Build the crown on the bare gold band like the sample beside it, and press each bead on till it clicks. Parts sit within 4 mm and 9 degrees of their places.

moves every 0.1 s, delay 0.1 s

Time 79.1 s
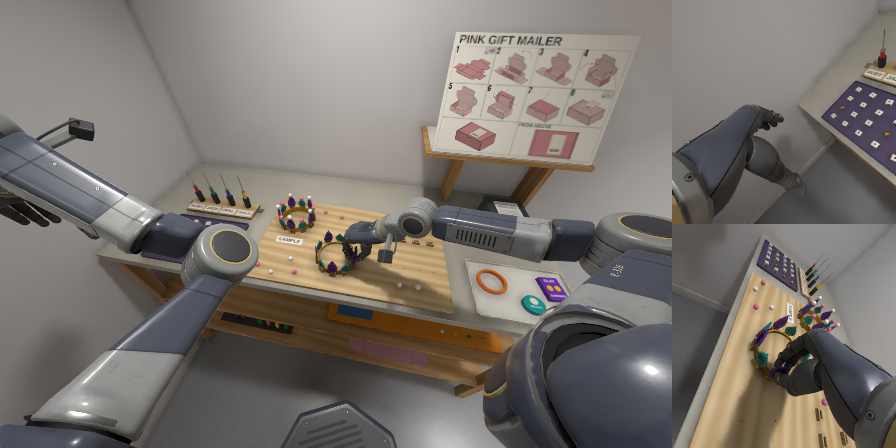C545 R511636349494600503413493548005t515537624i524556625m506556625r490543556l478542551e604570300 L370584331500600499589500454096t515512623i521394624m504394625r487393622l472396602e452579304

R502471500500501500500i500508500m500509500r500498506l501498505
R509476505500505499500i500506500r500500505l500499503e503485496
R519486511499511499500r500500504l501499506e506485492
R533492520499518499500m501501500e510487486
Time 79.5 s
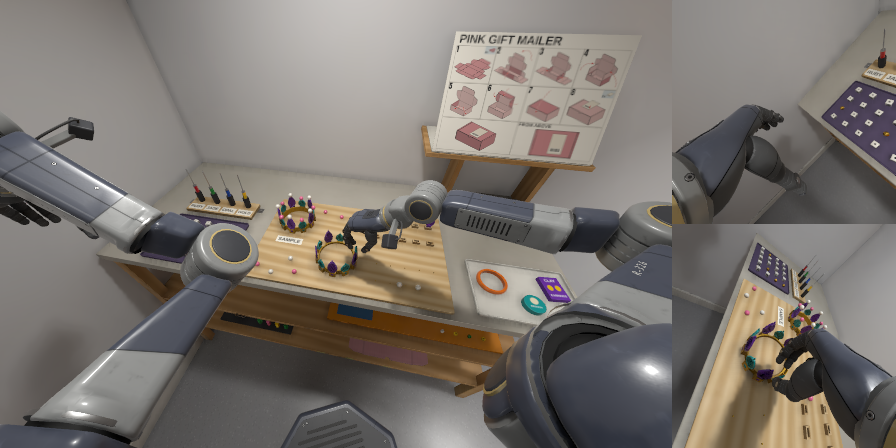C545 R514625351495600503415494553022t515529624i524565625m506565625r490541561l478540555e606564299 L370583331500600499589500454096t515512623i521394624m504394625r487393622l472396602e452579304

R545495527499524499500r500500502l501499504e510487484
R551497530499527499500r500500502e509486484
R553498531500529499500r500500502e506490488
R553499532500530499500r500500502e503490492
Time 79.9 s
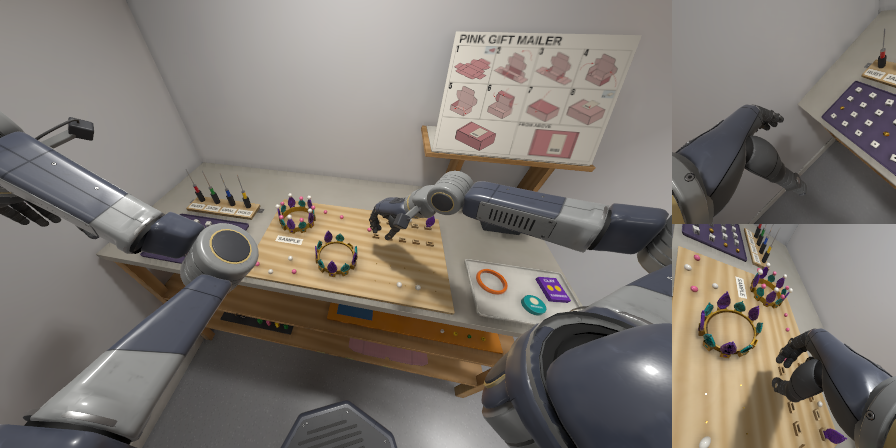C545 R534624363497600503440496580023t515528624i524565625m507566625r490541564l479539559e610558292 L370583331500600499589500454096t515512623i521394624m504394625r487393622l472396602e452579304

R553500532499529499500r500500502e500493498
R553501532499529499500e498496502
R553502531499529499500r500499501e497498505
R551504530499528499500e495501509
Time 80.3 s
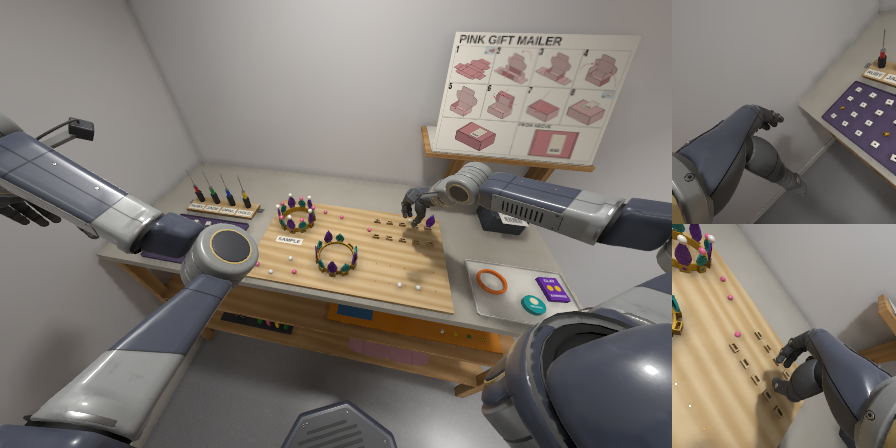C545 R558624377499600502481498598023t515528624i524565625m507566625r490541566l479539559e611555290 L370584331500600499589500454096t515512623i521394624m504394625r487393622l472396602e452579304

R547505529499526499500e493503513
R537507522499521499500e493505513
R525509514500514499500e494506511
R512515506500507500500e496509508
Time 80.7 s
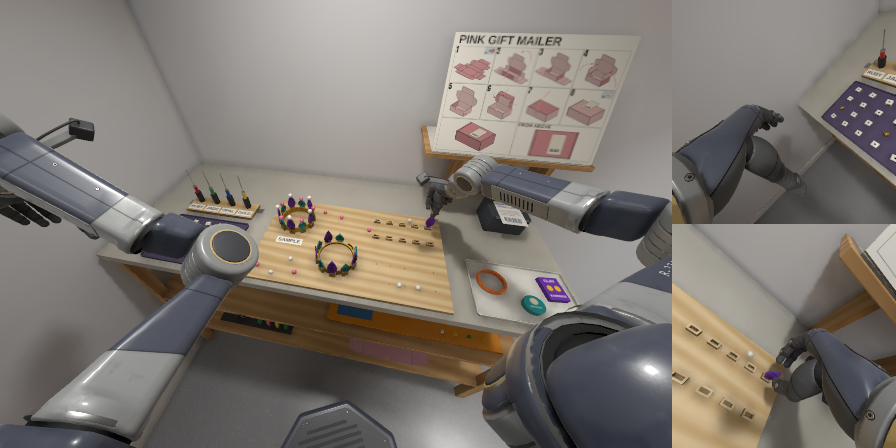C545 R577628388500600500516500599023t515528624i524565625m507566625r490540566l479539559e608556294 L370584331500600499589500454096t515512623i521394624m504394625r487393622l472396602e452579304

R502519501
R498514499
hold
hold
